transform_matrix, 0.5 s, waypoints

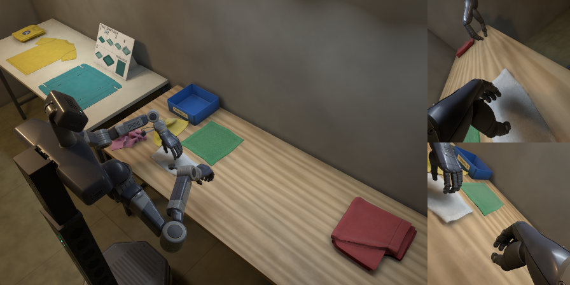R 453 -276 932, 8 2 -100, 96 26 8, 11, tips 15 34 124, 21 59 125, 4 59 125, -13 60 122, -28 62 109. L 519 32 859, 0 -1 -100, 0 100 -1, 58, tips 15 -10 124, 21 -83 126, 4 -83 125, -12 -83 122, -28 -86 109. Base. Camera -304 -1165 2305, 50 52 -69, 68 -73 -6
right matrix: -0.259 0.962 0.080 0.453 0.966 0.258 0.023 -0.276 0.001 0.083 -0.997 0.932; gripper: 0.011; thumb: 0.015 0.034 0.124; index: 0.021 0.059 0.125; middle: 0.004 0.059 0.125; ring: -0.013 0.060 0.122; little: -0.028 0.062 0.109
left matrix: -1.000 -0.004 0.002 0.519 -0.004 1.000 -0.005 0.032 -0.002 -0.005 -1.000 0.859; gripper: 0.058; thumb: 0.015 -0.010 0.124; index: 0.021 -0.083 0.126; middle: 0.004 -0.083 0.125; ring: -0.012 -0.083 0.122; little: -0.028 -0.086 0.109
base: 0.000 0.000 0.000

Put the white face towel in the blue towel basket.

right matrix: -0.259 0.962 0.080 0.453 0.966 0.258 0.023 -0.276 0.002 0.083 -0.997 0.932; thumb: 0.015 0.033 0.125
left matrix: -1.000 -0.005 0.002 0.519 -0.005 1.000 -0.004 0.033 -0.002 -0.004 -1.000 0.823; gripper: 0.059; index: 0.021 -0.084 0.126; middle: 0.004 -0.083 0.126; ring: -0.012 -0.084 0.122
